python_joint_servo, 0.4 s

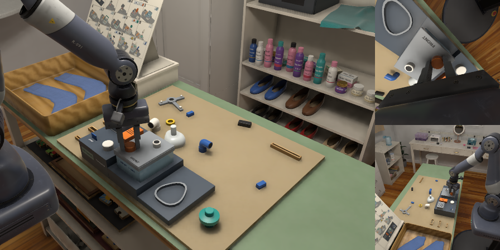R joints 21 25 113 0 43 99, 369 -118 125, 0 0 -100, -87 49 0, 29. Torso joints 537. Base. Camera -69 -800 716, 58 60 -56, 71 -70 -2
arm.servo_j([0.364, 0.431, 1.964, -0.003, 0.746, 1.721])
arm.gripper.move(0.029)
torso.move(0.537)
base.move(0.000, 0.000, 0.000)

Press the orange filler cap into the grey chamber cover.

arm.servo_j([0.366, 0.444, 1.966, -0.002, 0.732, 1.718])
arm.gripper.move(0.045)
